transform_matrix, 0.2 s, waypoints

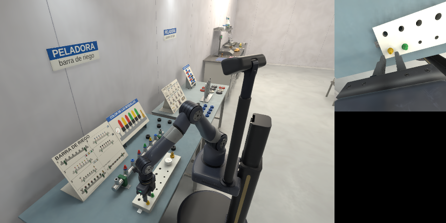R 302 465 85, 0 0 -100, 0 -100 0, 28. Base. Camera -69 985 925, 38 -80 -47, -90 -43 -1
matrix: 1.000 0.001 0.003 0.302 0.001 -1.000 0.005 0.465 0.003 -0.005 -1.000 0.085; gripper: 0.028
base: 0.000 0.000 0.000

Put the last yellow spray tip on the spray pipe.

matrix: 1.000 0.000 0.000 0.302 0.000 -1.000 0.000 0.465 0.000 0.000 -1.000 0.078
base: 0.000 -0.001 0.000
